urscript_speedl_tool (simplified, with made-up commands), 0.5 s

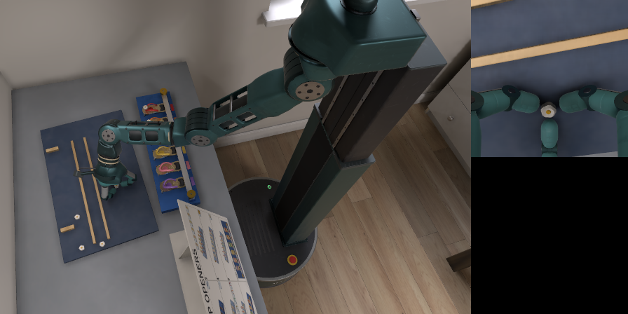R -302 1129 504, 0 100 0, 32 0 95, 25, tips 0 -21 136, 18 10 136, -18 11 136. Base. Camera 1135, 7 87 49, 100 -9 0

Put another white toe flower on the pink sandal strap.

speedl(in_tool([0.001, 0.001, 0.001, 0.00, 0.00, 0.00]), a=5)
rq_move(230)
set_thumb([0.000, 0.013, -0.001])
set_index([-0.011, -0.006, -0.001])
set_middle([0.009, -0.004, 0.000])
set_base([0.000, 0.000, 0.000])
